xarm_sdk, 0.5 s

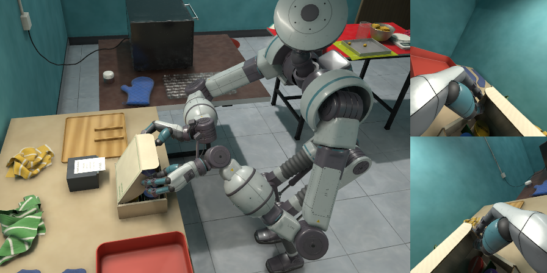R 756 27 155, 84 37 -40, 45 -88 12, 5, tips 21 44 153, 30 73 157, 6 68 153. L 751 229 158, 85 -35 -41, -42 -90 -11, 5, tips 21 -43 153, 30 -72 157, 6 -66 153. Base. Camera 803 1108 1047, -21 -76 -62, -97 22 5
right.set_servo_cartesian([756.0, 26.9, 154.7, 162.9, -65.1, 42.6])
right.set_gripper_position(39)
right.move_thumb(21.3, 44.3, 153.4)
right.move_index(30.4, 72.6, 156.5)
right.move_middle(5.7, 67.7, 153.0)
left.set_servo_cartesian([751.1, 228.5, 157.7, -164.4, -65.1, -39.4])
left.set_gripper_position(37)
left.move_thumb(20.9, -43.4, 153.1)
left.move_index(30.4, -71.7, 156.8)
left.move_middle(5.9, -66.4, 152.9)
base.move(0.0, 0.0, 0.0)

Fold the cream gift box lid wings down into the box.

right.set_servo_cartesian([735.7, 28.3, 107.6, 147.3, -70.1, 58.2])
right.set_gripper_position(0)
right.move_thumb(20.2, 50.3, 152.0)
right.move_index(29.6, 59.6, 152.5)
right.move_middle(5.8, 67.0, 153.0)
left.set_servo_cartesian([730.4, 225.7, 110.8, -148.9, -69.9, -54.9])
left.set_gripper_position(0)
left.move_thumb(20.9, -50.4, 152.1)
left.move_index(29.9, -58.4, 152.4)
left.move_middle(6.0, -65.8, 152.9)
base.move(0.1, -0.1, 0.0)
